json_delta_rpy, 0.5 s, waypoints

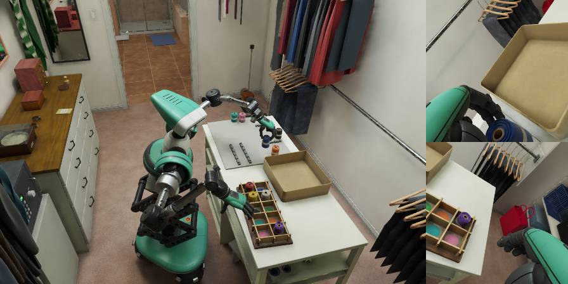R 377 -491 284, 0 0 -100, 100 0 0, 96, tips 15 -12 123, 21 106 124, 4 106 125, -13 107 122, -28 104 102. L 597 161 203, 1 0 -100, -98 20 -1, 34, tips 15 -20 124, 24 -70 126, 6 -70 125, -10 -40 65, -21 -39 58. Base. Camera 292 -1344 1293, -1 80 -60, 100 2 0

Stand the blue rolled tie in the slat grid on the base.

{"right": {"position": {"x": 0.2, "y": -0.1, "z": 0.1}}, "left": {"position": {"x": -21.6, "y": -128.1, "z": 0.0}, "rotation": {"roll": 0.0, "pitch": -0.4, "yaw": -11.5}, "grip": 0.34, "thumb": {"thumb_x": 0.1, "thumb_y": -1.3, "thumb_z": -0.1}, "index": {"index_x": -0.9, "index_y": 0.2, "index_z": -0.9}, "middle": {"middle_x": 0.0, "middle_y": 1.1, "middle_z": -0.9}, "ring": {"ring_x": 0.0, "ring_y": 0.0, "ring_z": 0.2}, "little": {"little_x": 0.3, "little_y": 0.0, "little_z": 0.0}}, "base": {"forward": 0.0, "left": 0.1, "turn_left": 0.0}}
